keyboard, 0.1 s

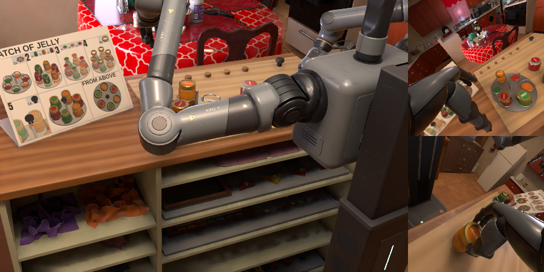R 411 774 1544, 1 100 1, -74 1 -67, 50, tips 17 13 123, 27 81 125, 6 80 124, -14 43 56. L -103 552 1304, 17 98 6, 32 0 -95, 95, tips 17 9 123, 29 -102 125, 6 -103 125, -13 -41 67. Base. Camera 870, 2 54 84, 100 -4 0

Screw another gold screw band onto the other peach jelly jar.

R> d1 f1 e10 x15
